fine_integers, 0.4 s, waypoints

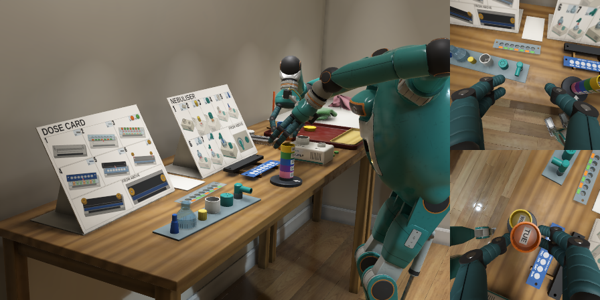R 419 94 166, 3 40 -92, 100 0 3, 38, tips 0 -28 145, 12 28 146, -12 27 146. L 451 342 203, 58 -21 -79, -34 -94 0, 65, tips 0 42 146, 12 -40 147, -12 -40 147. Base. Camera 527 2021 602, 5 -97 -25, -100 -6 3
41871,9359,16602,-20015,-20145,-4540,3825,0,-2784,14477,1151,2793,14615,-1151,2709,14615,45130,34210,20333,28285,-4912,9750,6508,0,4177,14577,1151,-4041,14663,-1152,-4041,14654,0,0,0

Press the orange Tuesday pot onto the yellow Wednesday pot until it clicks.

41040,12273,15836,-20315,-19976,-4534,2363,0,-55,13463,1152,337,13818,-1151,370,13821,45127,34239,20327,28281,-4911,9752,6544,0,4175,14583,1152,-4151,14660,-1151,-4076,14657,2,-15,-1
